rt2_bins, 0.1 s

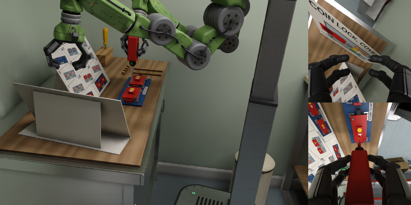R 452 142 228, -6 49 -87, -99 -15 -1, 35, tips 19 -26 146, 18 25 146, -18 25 146, -18 -26 146. L 522 559 265, 11 9 -99, 75 65 14, 45, tips 18 31 131, 18 -30 131, -18 -30 131, -18 29 130. Base. Camera -54 1448 621, 26 -87 -41, -95 -32 6

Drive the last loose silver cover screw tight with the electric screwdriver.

0 121 138 124 127 128 131 215 128 128 128 128 128 128 128 128 128 128 128 128 128 128 128 128 128 128 165 128 128 128 128 128 128 128 128 128 128 128 128 128 128 128
